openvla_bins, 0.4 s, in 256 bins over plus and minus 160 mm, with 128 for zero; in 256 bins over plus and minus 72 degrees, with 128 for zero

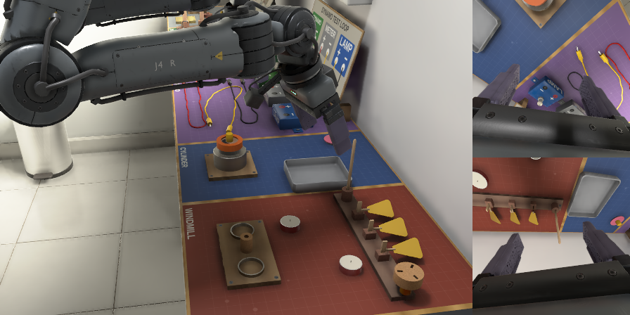R 154 -43 860, 38 70 61, -43 -45 78, 94. L 23 -196 1135, 11 86 49, -69 -29 67, 94. Base. Camera 566, -2 -87 -49

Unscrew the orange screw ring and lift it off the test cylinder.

124 124 132 107 80 71 255 121 147 113 137 194 167 255 128 128 128
